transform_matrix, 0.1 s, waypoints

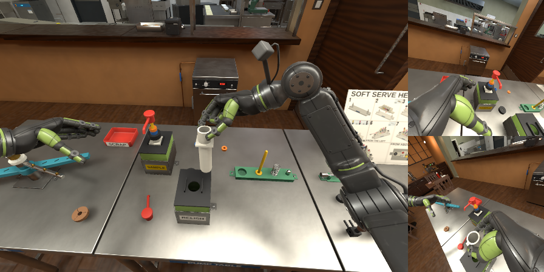R 414 72 1162, -56 54 -63, 78 61 -16, 17, tips 15 24 124, 16 67 125, 6 45 63, -10 42 56, -22 42 51. L 363 375 1115, 25 -73 -64, -94 -33 0, 96, tips 15 12 123, 21 -106 124, 4 -106 125, -13 -107 122, -28 -104 102. Base. Head 11 43. Camera 104 18 1436, 72 13 -68, 18 -98 0
right matrix: -0.293 0.777 -0.557 0.414 0.581 0.608 0.542 0.072 0.760 -0.164 -0.629 1.162; gripper: 0.017; thumb: 0.015 0.024 0.124; index: 0.016 0.067 0.125; middle: 0.006 0.045 0.063; ring: -0.010 0.042 0.056; little: -0.022 0.042 0.051
left matrix: 0.209 -0.945 0.251 0.363 -0.603 -0.327 -0.727 0.375 0.769 0.001 -0.639 1.115; gripper: 0.096; thumb: 0.015 0.012 0.123; index: 0.021 -0.106 0.124; middle: 0.004 -0.106 0.125; ring: -0.013 -0.107 0.122; little: -0.028 -0.104 0.102
base: 0.000 0.000 0.000
head: 0.184 0.746

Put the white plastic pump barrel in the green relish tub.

right matrix: -0.281 0.775 -0.566 0.386 0.587 0.605 0.537 0.105 0.759 -0.182 -0.625 1.133; gripper: 0.002; thumb: 0.016 0.038 0.120; index: 0.017 0.053 0.121; ring: -0.010 0.041 0.057; little: -0.021 0.041 0.051
left matrix: 0.214 -0.943 0.256 0.363 -0.601 -0.334 -0.726 0.374 0.770 0.001 -0.638 1.115
